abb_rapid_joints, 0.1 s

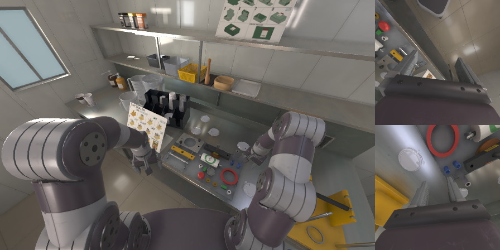R joints 28 29 21 103 3 20 19, 416 -375 187, 10 -3 -99, 77 64 6, 46. L joints 0 -3 21 127 0 34 16, 322 186 296, 1 0 -100, -28 96 0, 94. Torso joints 850. Base. Camera 24 -1 880, 72 0 -69, 0 -100 0
T_ROB_R: MoveAbsJ [28.2,29.4,21.3,102.5,3.1,20.5,19.3], vmax, fine, tool0;
T_ROB_R: g_MoveTo 46.0;
T_ROB_L: MoveAbsJ [-0.3,-2.7,21.1,126.6,0.1,34.5,16.4], vmax, fine, tool0;
T_ROB_L: g_MoveTo 94.0;
Set_torso [850.2];
Set_base [0.0,0.0,0.0];

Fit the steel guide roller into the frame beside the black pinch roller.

T_ROB_R: MoveAbsJ [20.9,30.5,21.9,101.9,-2.4,19.8,14.5], vmax, fine, tool0;
T_ROB_L: MoveAbsJ [-0.2,-2.6,21.1,126.6,0.2,34.5,16.2], vmax, fine, tool0;
